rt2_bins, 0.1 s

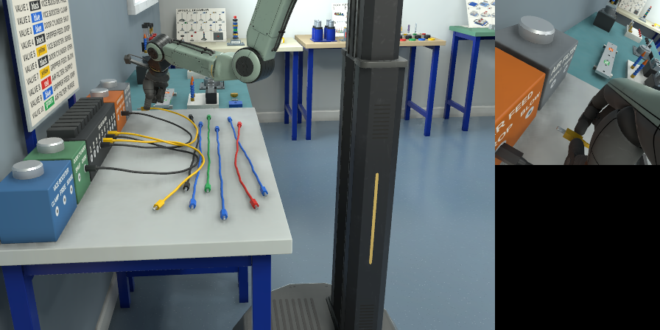R 558 -372 899, 22 7 -97, 3 -100 -7, 0, tips 23 41 129, 24 67 132, 8 54 75, -14 53 66. Base. Camera 275 1443 1357, -3 -94 -35, -100 4 -1

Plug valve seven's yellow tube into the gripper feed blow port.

0 136 128 128 128 130 128 255 128 128 128 128 128 128 128 128 128 128 128 128 128 128 128
